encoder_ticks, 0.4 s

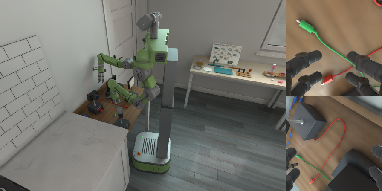R joints 13 20 56 25 158 137 -166, 594 -188 201, -4 50 -86, 32 -81 -49, 112, tips 18 -64 147, 18 64 147, -18 64 147, -18 -64 146. L joints -25 -26 50 86 136 135 -71, 378 27 94, 0 -13 -99, 67 -74 10, 37, tips 18 27 147, 18 -26 147, -18 -27 146, -18 26 147. Torso joints 779. Base. Camera -68 1212 1111, 12 -79 -60, -99 -15 0
2191,2273,2685,2328,3850,3612,156,112,18,-64,147,18,64,147,-18,64,147,-18,-64,146,1762,1751,2612,3032,3598,3587,1235,37,18,27,147,18,-26,147,-18,-27,146,-18,26,147,779,0,0,2048

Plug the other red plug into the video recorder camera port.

2191,2274,2684,2328,3850,3612,156,112,18,-64,147,18,64,147,-18,64,147,-18,-65,146,1686,1679,2646,3057,3596,3535,983,37,19,27,147,18,-26,147,-18,-27,147,-18,27,147,779,0,0,2048
